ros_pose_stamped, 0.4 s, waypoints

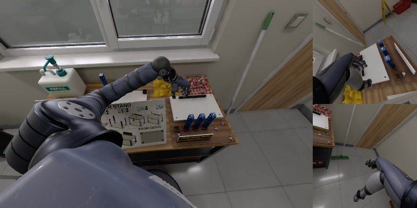R 349 -485 317, 0 0 -100, 100 0 0, 96, tips 15 -12 123, 21 106 124, 4 106 125, -13 107 122, -28 104 102. L 499 187 269, 0 0 -100, -81 58 0, 40, tips 15 -19 124, 22 -74 125, 4 -74 125, -12 -75 122, -28 -77 109. Base. Head 37 54. Camera 109 44 740, 47 36 -81, 60 -80 0
right_pose: {position: {x: 0.3493, y: -0.4850, z: 0.3168}, orientation: {x: 0.707, y: 0.707, z: 0.000, w: 0.000}}
right_gripper: {position: 0.0960}
right_thumb: {thumb_x: 0.0149, thumb_y: -0.0120, thumb_z: 0.1231}
right_index: {index_x: 0.0211, index_y: 0.1056, index_z: 0.1242}
right_middle: {middle_x: 0.0039, middle_y: 0.1063, middle_z: 0.1253}
right_ring: {ring_x: -0.0126, ring_y: 0.1067, ring_z: 0.1216}
right_little: {little_x: -0.0282, little_y: 0.1044, little_z: 0.1022}
left_pose: {position: {x: 0.4993, y: 0.1867, z: 0.2685}, orientation: {x: -0.458, y: 0.889, z: 0.001, w: 0.001}}
left_gripper: {position: 0.0397}
left_thumb: {thumb_x: 0.0151, thumb_y: -0.0194, thumb_z: 0.1240}
left_index: {index_x: 0.0215, index_y: -0.0743, index_z: 0.1252}
left_middle: {middle_x: 0.0044, middle_y: -0.0739, middle_z: 0.1255}
left_ring: {ring_x: -0.0125, ring_y: -0.0745, ring_z: 0.1217}
left_little: {little_x: -0.0277, little_y: -0.0766, little_z: 0.1094}
base: {forward: 0.0000, left: 0.0000, turn_left: 0.000}
head: {pan: 0.647, tilt: 0.941}

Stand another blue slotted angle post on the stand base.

left_pose: {position: {x: 0.4850, y: 0.0825, z: 0.2193}, orientation: {x: -0.354, y: 0.935, z: 0.000, w: 0.002}}
left_gripper: {position: 0.0396}
left_thumb: {thumb_x: 0.0152, thumb_y: -0.0191, thumb_z: 0.1240}
left_index: {index_x: 0.0215, index_y: -0.0744, index_z: 0.1252}
left_ring: {ring_x: -0.0125, ring_y: -0.0746, ring_z: 0.1217}
left_little: {little_x: -0.0276, little_y: -0.0764, little_z: 0.1094}
head: {pan: 0.646, tilt: 0.941}
